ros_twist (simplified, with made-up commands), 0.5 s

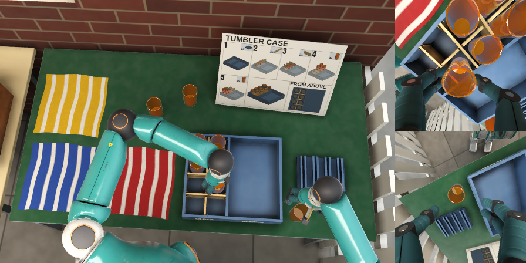R 467 -277 190, 0 0 -100, -6 100 0, 79, tips 0 -49 145, 12 47 147, -12 47 147. L 422 1 125, 0 0 -100, 94 -35 0, 46, tips 0 31 145, 12 -31 146, -12 -32 146. Base. Camera 129 -93 1461, 29 17 -94, 47 -88 -1

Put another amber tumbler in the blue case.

right_twist: {linear: {x: 0.000, y: 0.000, z: 0.000}, angular: {x: 0.00, y: 0.00, z: 0.00}}
right_gripper: {position: 0.080}
right_thumb: {thumb_x: 0.000, thumb_y: 0.000, thumb_z: 0.000}
right_index: {index_x: 0.000, index_y: 0.000, index_z: 0.000}
right_middle: {middle_x: 0.000, middle_y: 0.000, middle_z: 0.000}
left_twist: {linear: {x: 0.000, y: 0.000, z: -0.025}, angular: {x: 0.00, y: 0.00, z: 0.00}}
left_gripper: {position: 0.031}
left_thumb: {thumb_x: 0.000, thumb_y: 0.000, thumb_z: 0.000}
left_index: {index_x: 0.000, index_y: 0.000, index_z: 0.000}
left_middle: {middle_x: 0.000, middle_y: 0.000, middle_z: 0.000}
cmd_vel: {linear: {x: 0.000, y: 0.000}, angular: {z: 0.000}}
